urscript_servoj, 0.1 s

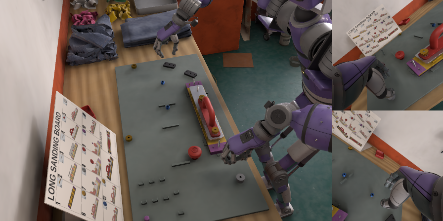R joints 141 68 -113 119 65 -61 58, 522 -261 162, 0 1 -100, 100 0 0, 37, tips 15 21 125, 24 72 125, 6 73 126, -10 40 66. L joints 137 91 -122 140 48 -57 57, 405 285 86, 0 0 -100, -100 8 -1, 36, tips 15 -21 124, 23 -72 126, 6 -73 125, -10 -40 66. Torso joints 397. Base. Camera 695 855 915, -9 -71 -70, -98 19 -7
servoj([2.4579, 1.1949, -1.9638, 2.0750, 1.1365, -1.0730, 1.0158]) # right
rq_move(158) # right
set_thumb([0.015, 0.021, 0.125]) # right
set_index([0.024, 0.072, 0.125]) # right
set_middle([0.006, 0.073, 0.126]) # right
set_ring([-0.010, 0.040, 0.066]) # right
servoj([2.3899, 1.5883, -2.1297, 2.4348, 0.8447, -0.9939, 0.9872]) # left
rq_move(159) # left
set_thumb([0.015, -0.021, 0.124]) # left
set_index([0.023, -0.072, 0.126]) # left
set_middle([0.006, -0.073, 0.125]) # left
set_ring([-0.010, -0.040, 0.066]) # left
set_torso([0.397])
set_base([0.000, 0.000, 0.0000])

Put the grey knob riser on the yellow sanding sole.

servoj([2.4575, 1.1925, -1.9642, 2.0736, 1.1358, -1.0741, 1.0169]) # right
set_thumb([0.014, 0.021, 0.125]) # right
set_middle([0.006, 0.072, 0.125]) # right
servoj([2.3446, 1.6551, -2.1417, 2.3908, 0.8073, -0.9475, 0.9599]) # left
set_thumb([0.015, -0.022, 0.124]) # left
set_ring([-0.010, -0.040, 0.065]) # left
